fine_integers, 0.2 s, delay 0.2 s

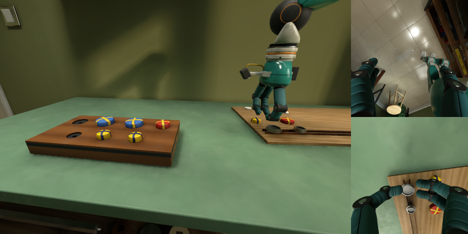R 295 -489 51, 0 -1 -100, 67 -74 1, 24, tips 0 -21 130, 12 20 131, -12 20 131. L 271 425 311, -1 1 -100, 12 -99 -1, 126, tips 0 75 145, 12 -74 147, -12 -74 147. Base. Head -40 21. Camera 170 -60 196, 72 -60 -36, -64 -77 0
29539,-48923,5145,29230,11257,25,2402,0,-2119,12970,1152,1992,13060,-1151,1994,13102,27132,42487,31126,-31274,-1849,100,12610,0,7513,14545,1152,-7405,14655,-1151,-7406,14655,0,0,0,-6979,3677

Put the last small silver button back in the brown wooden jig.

23461,-54515,4756,29201,11244,-44,2429,0,-2141,12981,1151,1974,13113,-1151,2023,13115,27155,42486,31184,-31274,-1851,75,12610,0,7513,14545,1152,-7405,14655,-1152,-7405,14655,13,1,1,-6974,3676
